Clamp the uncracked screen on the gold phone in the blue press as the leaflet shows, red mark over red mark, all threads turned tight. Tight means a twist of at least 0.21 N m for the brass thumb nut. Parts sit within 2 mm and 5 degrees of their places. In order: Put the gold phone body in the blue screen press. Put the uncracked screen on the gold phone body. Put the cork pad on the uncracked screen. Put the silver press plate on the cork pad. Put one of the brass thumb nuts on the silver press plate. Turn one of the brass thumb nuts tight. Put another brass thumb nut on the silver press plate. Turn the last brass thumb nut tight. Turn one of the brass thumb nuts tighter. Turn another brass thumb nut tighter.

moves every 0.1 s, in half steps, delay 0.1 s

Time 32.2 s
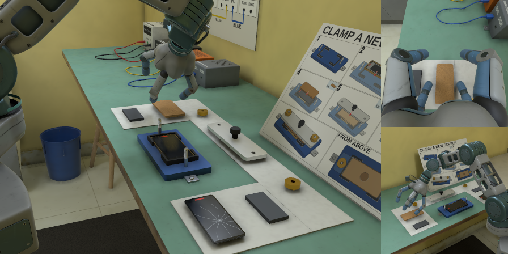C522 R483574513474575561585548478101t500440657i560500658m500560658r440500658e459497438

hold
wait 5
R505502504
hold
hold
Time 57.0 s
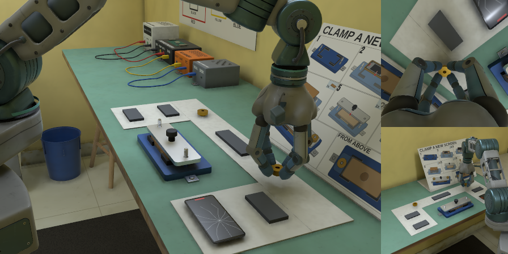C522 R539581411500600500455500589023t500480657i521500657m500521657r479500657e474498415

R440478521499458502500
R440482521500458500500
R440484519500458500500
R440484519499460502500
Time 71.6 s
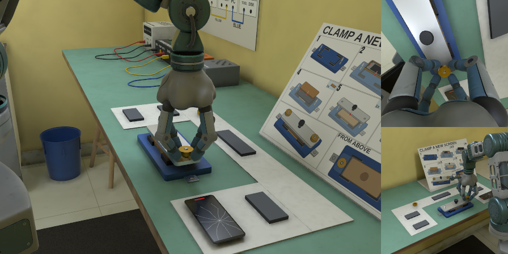C522 R498580423501600500578500437032t500474657i526500657m500526657r474500657e439481420

R502504501498376499500m500501500r499500500
R504504502497376501500
R504502502499378502500
R504502502499378502500
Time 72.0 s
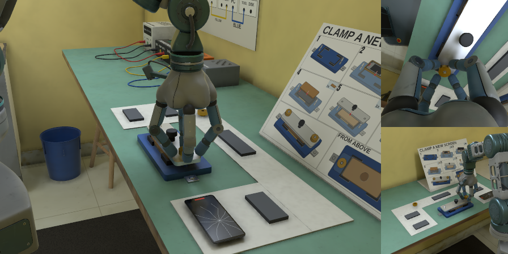C522 R498580423501600500598499521033t500474657i527500657m500526657r474500657e438482420

R502502501500376500500e475494488
R504504502500376500500
R501502503498376499500
R504502502498376499500
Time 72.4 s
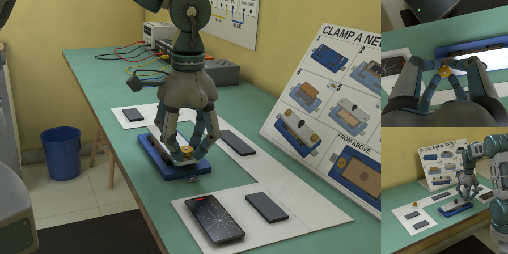C522 R498580423500600501545499589033t500474657i527500657m500527657r473500657e438482420

R503504503500376500500
R504504502500376500500
R504502502498376499500e474496489
R504502502498378499500
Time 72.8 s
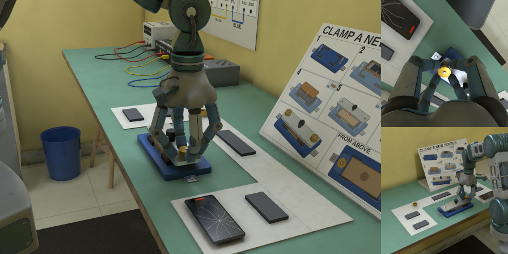C522 R498580423500600500458500591033t500474657i527500657m500527657r473500657e438482420

R502502501500378500500
R504504502500384500500
R504504502500424500500
R501502503
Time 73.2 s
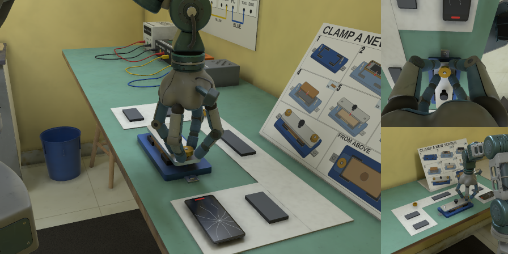C522 R499580423500600500404500527033t500474657i527500657m500527657r473500657e438483420

hold
hold
hold
Rt500504500i495500500m500496500r504500500
R504504502500502500500
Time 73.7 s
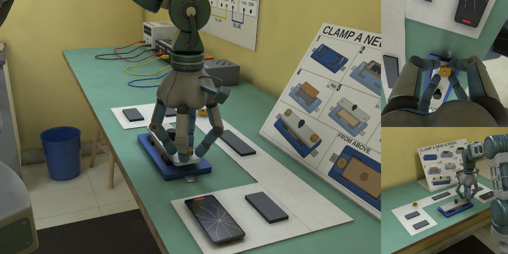C522 R498580423500600500401500514033t500474657i527500657m500527657r473500657e438483420

Rt500504500i495500500m500496500r504500500
R504502502500510500500t500499500m500501500r504500500
R504502502500552500500t500503499i495500498m500495498r505500498
R504504502500596500500t500507497i489500494m500489495r510500495
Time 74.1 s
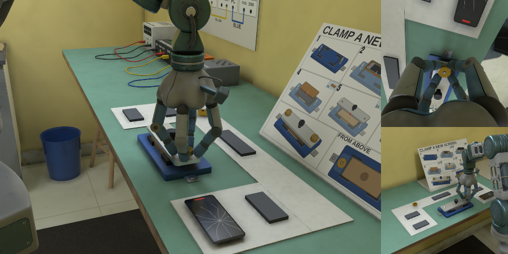C522 R498580423501600500402500517028t500477657i523500658m500524657r476500658e438483420

R504504502500618500500t500510496i484500492m500485493r514500493
R504502502500624500500t500508496m500487494e474492489
R504502502500624500500
R504502502502624501500
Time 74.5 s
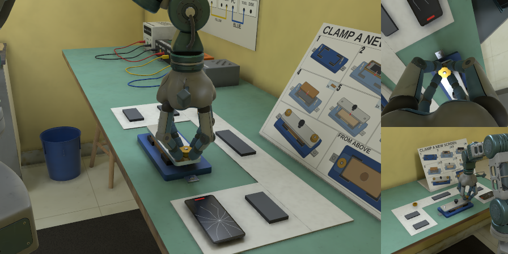C522 R498580423501600500441501581023t500479656i521500657m500522656r479500656e438482420

R504502502502624501500
R504502502500624500500
R504502502500624500500
R504502502502624501500
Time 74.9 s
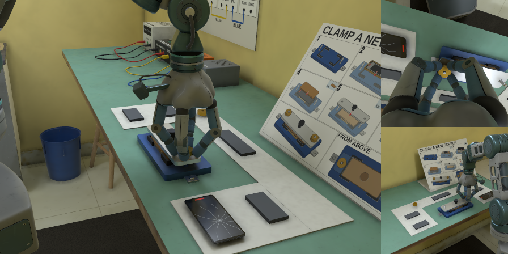C522 R498580423501600500526500596023t500479656i521500657m500521656r479500656e438482420

R504502502502624501500
R504502502502624501500
R504502502502624501500e473492487
R504502500500624500500
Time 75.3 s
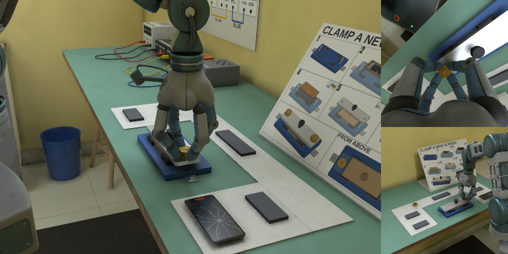C522 R498580423501600500592499540023t500479656i521500657m500521656r479500656e438481420

R504502500500624500500
R504502500502624501500
R504502500502624501500
R504502502500624500500
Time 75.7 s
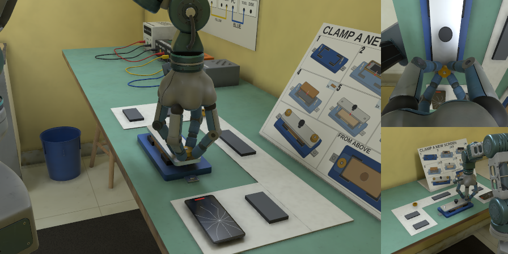C522 R498580423500600500589500453023t500479656i521500657m500521656r479500656e438482420

R504502502500624500500
R504502500500624500500
R504502500500624500500e470492488
R504502500500624500500
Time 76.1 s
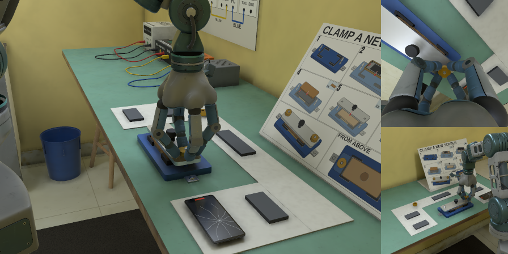C522 R498580423500600500519500402023t500479656i521500657m500521656r479500656e439481420

R502502501500624500500
R504502502500624500500
R502502501500624500500
R502502501500616500500
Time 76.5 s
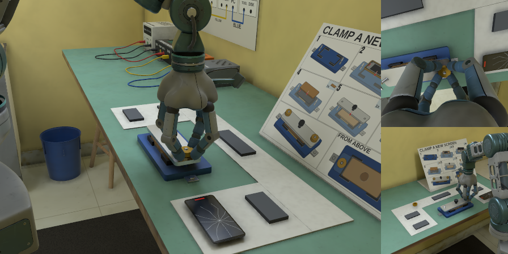C522 R498580423500600500435500424023t500479656i521500657m500521656r479500656e439482420

R504502502500574500500
R504502502500530500500
hold
hold
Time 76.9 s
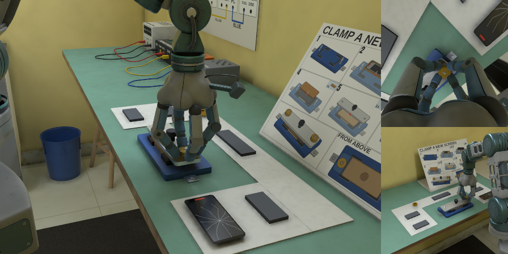C522 R498580423500600500405500470023t500479656i521500657m500521656r479500656e439481420

R504502502500498500500t500505498i490500496m500491496r509500496
Rt500502500i497500499m500497499r503500499
R504502502500498500500t500499500i501500500m500501500r499500500
R502502501500488500500t500498500i502500500m500502500r498500500
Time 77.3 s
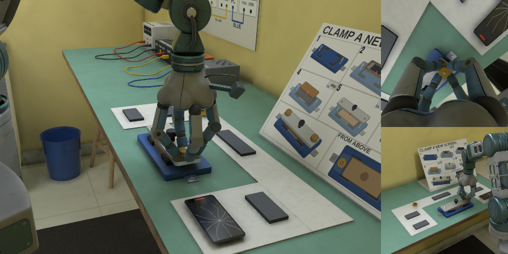C522 R498580423500600500405500469024t500479656i521500657m500522656r478500657e439481420

R502502501500448500500
R504502502500404500500
R504504502500382500500e470492488
R502504501500376500500t500500499
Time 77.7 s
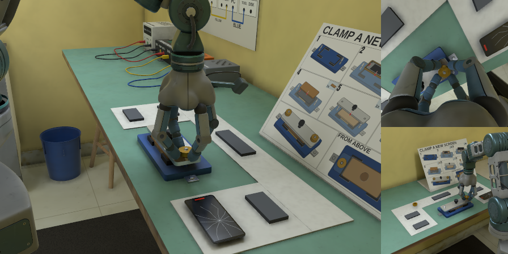C522 R498580423500600500422500438029t500476657i523500657m500524657r476500657e439481420

R502502501500376500500
R504502502498376499500i502500500r499500500
R504504502498376499500
R502502501500376500500t500500501
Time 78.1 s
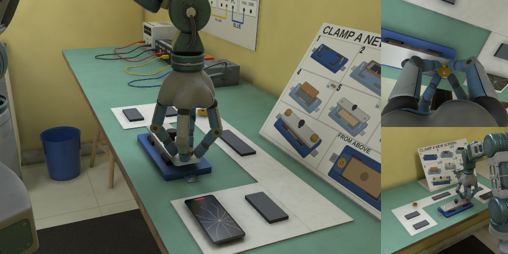C522 R498580423501600500499500400029t500476656i524500657m500524656r476500657e439481420

R504502502499376502500m500501500e477494488
R504502502499376502500t500499501
R502502501500376500500
R504504502500376500500t500499500i501500500r499500500
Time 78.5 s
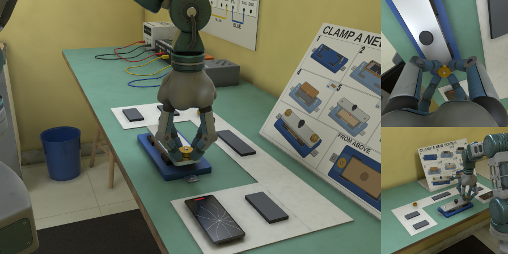C522 R498580423500600500578500437030t500475657i525500657m500524656r475500657e439482420

R504504502498376499500m500501500
R503502503498376499500t500499500m500501501
R503502503500378500500m500501501e472494489
R504504502499378502500
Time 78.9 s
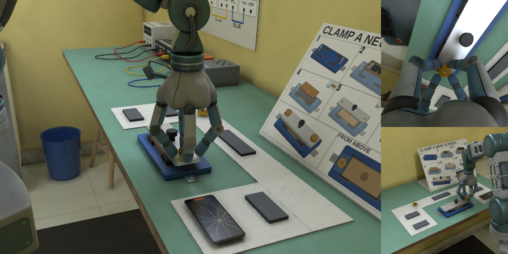C522 R498580423501600500598499521032t500474657i526500657m500525657r474500657e439481420

R502502501497376501500
R504502502498376499500
R504502502500376500500
R504502502500376500500
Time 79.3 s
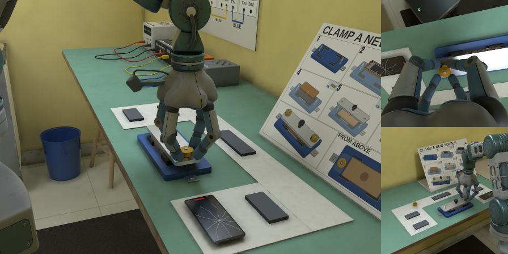C522 R498580423500600500545500589033t500474657i526500657m500526657r474500657e438482420

R504502502500376500500e475494488
R501504503498376499500
R502502501498376499500
R504502502498378499500
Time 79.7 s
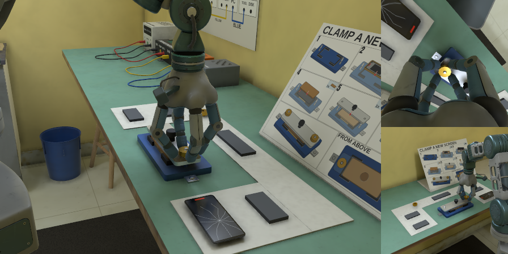C522 R498580423500600500458500591033t500474657i526500657m500526657r474500657e438483420

R504502502500378500500
R502504501500384500500
R504504502500426500500
R504502502500470500500
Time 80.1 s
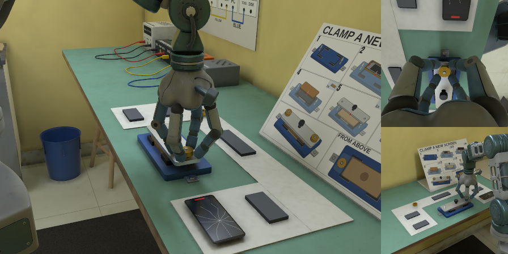C522 R498580423500600500404500527033t500474657i526500657m500526657r474500657e438482420

hold
hold
hold
R504504502500502500500t500504500i495500500m500495500r503500500
hold
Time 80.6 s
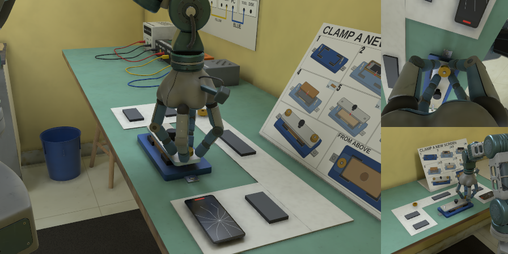C522 R498580423500600500401500514033t500474657i526500657m500526657r474500657e438482420

R504504502500504500500t500504500m500495500r503500501
R504502502500512500500t500499500i499500500m500499499r499500500
R504504502499552502500t500503499i494500498m500493497r505500498e472494489
R503504503499594502500t500507497i488500495m500487494r511500495
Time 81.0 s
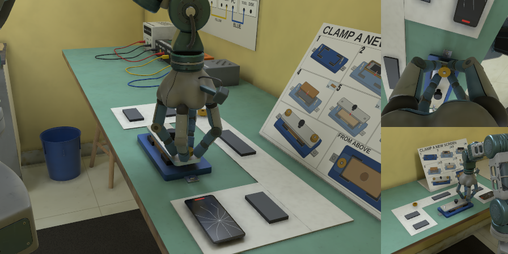C522 R498580423501600501402501518028t500477657i523500658m500524658r476500658e438482420

R504502502500618500500t500510495i485500492m500484492r515500493
R504502502500624500500t500508496r513500494
R504502502500624500500i487500493m500486493
R506502502500624500500
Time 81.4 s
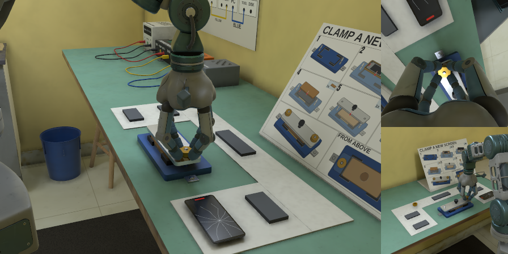C522 R498580423500600500441500581023t500479656i520500657m500521657r478500656e438483420

R506502502500624500500
R504502500500624500500
R504502500500624500500
R504502500502624501500e473490487
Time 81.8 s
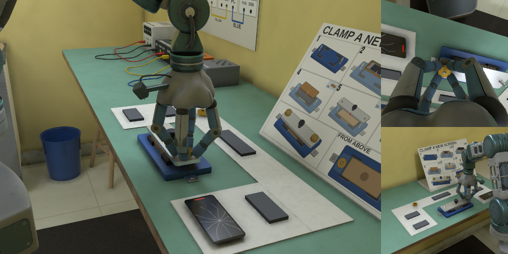C522 R498580423501600500526500597023t500479656i520500656m500521657r478500656e438482420

R504502500502626501500
R504500500502626501500
R504502500500624500500
R504502500500624500500
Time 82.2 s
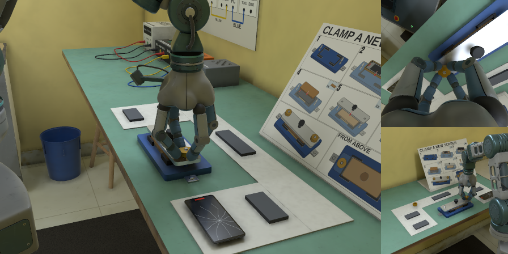C522 R498580423501600500592499539023t500479656i520500657m500521657r478500656e438482420

R504502500502624501500
R504502500502624501500
R503500499500624500500e470492488
R503502499500624500500
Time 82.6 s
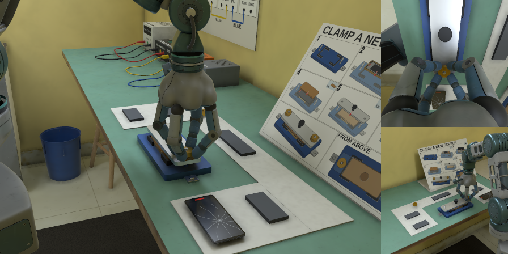C522 R498580423501600500588500453023t500479656i520500656m500521657r478500656e439481420

R503502499500624500500
R503502499502624501500
R502502501502624501500
R502502501500624500500
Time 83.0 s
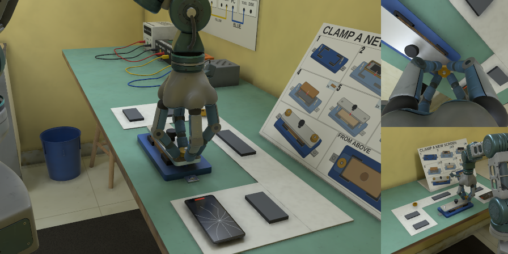C522 R498580423500600500519500402023t500479656i520500656m500521657r478500656e439482420

R502502501500624500500
R502502501500624500500
R504502502500624500500
R504502502500616500500e472492489
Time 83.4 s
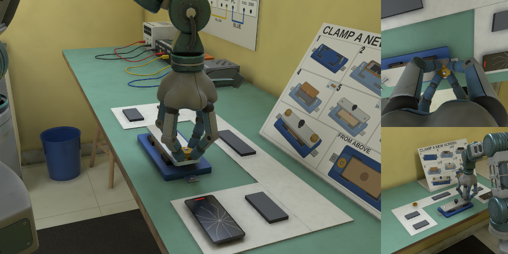C522 R498580423500600500435500424023t500479656i520500656m500521657r478500656e439481420

R504502502500574500500
R504500502500530500500
hold
hold
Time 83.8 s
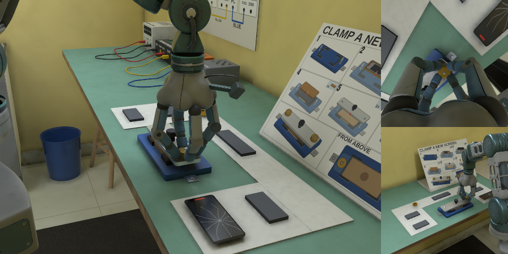C522 R498580423500600500405500470023t500479656i520500656m500521657r478500656e439482420

Rt500505498i491500496m501490496r509500496
Rt500502500i497500499m500496499r503500499
Rt500499500i501500500m500501500r499500500
Rt500497500i503500500m500503500r497500500
Rt500496499i504500499m500504499r496500499
Rr497500500
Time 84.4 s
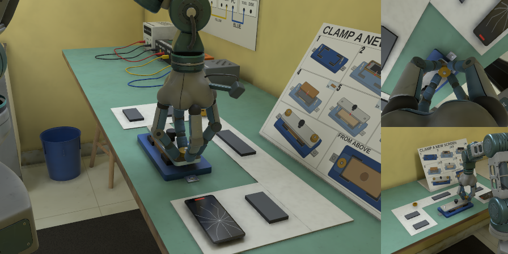C522 R498580423500600500405500470027t500477657i522500657m500523657r476500657e439482420

Rt500498500i503500500m500503500
Rt500498501i503500501
Rt500498501m500502501r498500501
Rt500498501i502500501
R503500503
R504484506m500501500
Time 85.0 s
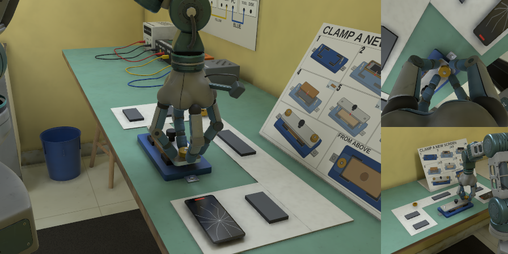C522 R498580423500600500405500470036t500473657i527500657m500527657r473500657e439482420

R505468515500494500500i501500500
R508460533500472500500
R510462554500446500500
R512470570500422500500
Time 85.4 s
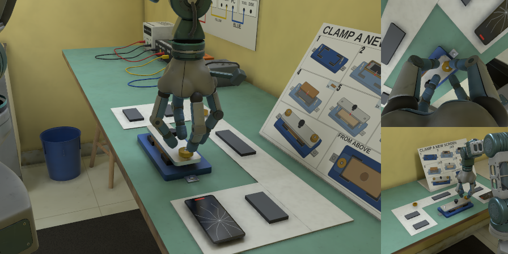C522 R499574426501600500407501462037t500472657i528500657m500528657r472500657e437480421

R515482575499406502500
R515492575499400502500
R515500575500398500500
R513504574500398500500
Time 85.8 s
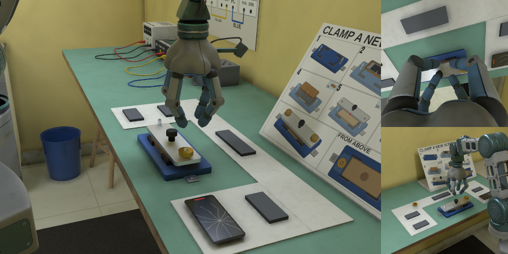C522 R501569441500600500448500415037t500472657i528500657m500528657r472500657e439481426

R513506574500398500500e491506516
R515508573502400501500
R513510574502400501500
R515512573500398500500
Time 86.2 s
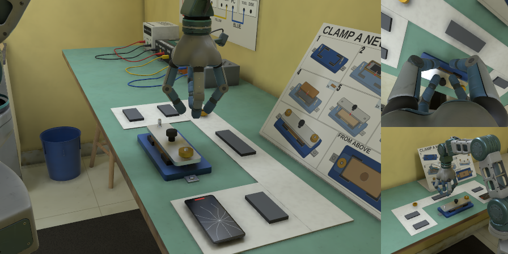C522 R503569456500600500519500402037t500472657i528500657m500528657r472500657e443485432

R515514575500398500500
R515516575500398500500
R515516573503398499500
R515518575502398501500
